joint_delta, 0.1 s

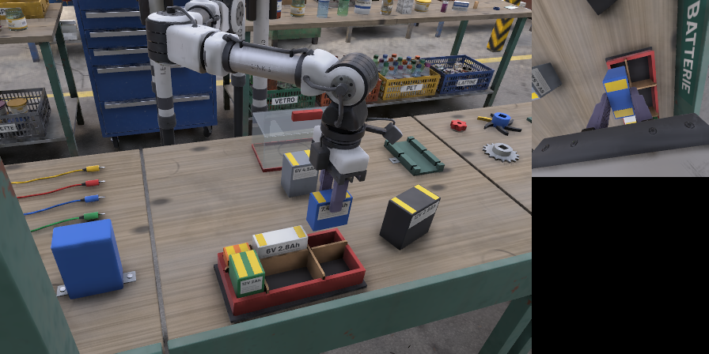R joints 32 96 -89 76 96 -92 -47, 845 61 951, 0 0 -100, 100 1 0, 34. Torso joints 636. Base. Camera 1349 -242 1413, -76 27 -59, 30 95 4

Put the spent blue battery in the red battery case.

R499491496499492506499466
